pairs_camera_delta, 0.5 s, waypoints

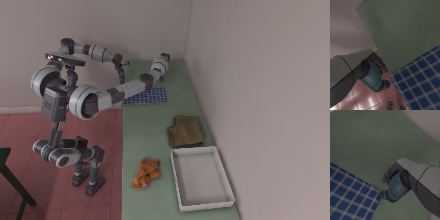R -34 -305 2209, 1 97 22, -14 -22 97, 30, tips 21 33 153, 30 83 154, 6 83 154. L -425 -272 2142, 1 98 21, 13 21 -97, 29, tips 21 -33 153, 30 -83 154, 5 -83 154. Base. Camera 1371, 6 -72 -69

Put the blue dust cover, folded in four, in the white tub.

R: position x=+3 y=-45 z=-47 rotation rx=+10.3 ry=+2.8 rz=+4.4 grip=+6 thumb thumb_x=+0 thumb_y=-3 thumb_z=+0 index index_x=+0 index_y=+3 index_z=+0 middle middle_x=+0 middle_y=+2 middle_z=+0 | L: position x=+2 y=-45 z=-47 rotation rx=+10.3 ry=+2.8 rz=+4.6 grip=+5 thumb thumb_x=+1 thumb_y=+3 thumb_z=+0 index index_x=+0 index_y=-3 index_z=+0 middle middle_x=+0 middle_y=-3 middle_z=+0 | base forward=+0 left=+0 turn_left=+0.0
